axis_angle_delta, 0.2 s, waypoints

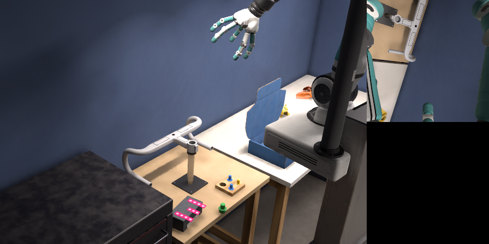R 499 50 684, 42 35 -84, 87 -43 26, 156, tips 0 -86 147, 81 -27 147, 51 70 147, -51 70 147, -81 -27 147. Base. Camera -636 1321 1251, 65 -60 -47, -66 -75 4

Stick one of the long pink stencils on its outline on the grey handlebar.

position: -0.6 2.5 -2.7; rotation: 0.46 0.55 -0.70 6.4; gripper: 13.8; thumb: 0.0 1.0 0.0; index: -0.9 0.3 0.0; middle: -0.6 -0.8 0.0; ring: 0.6 -0.8 0.0; little: 0.9 0.3 0.0
base: 0.0 0.0 0.0
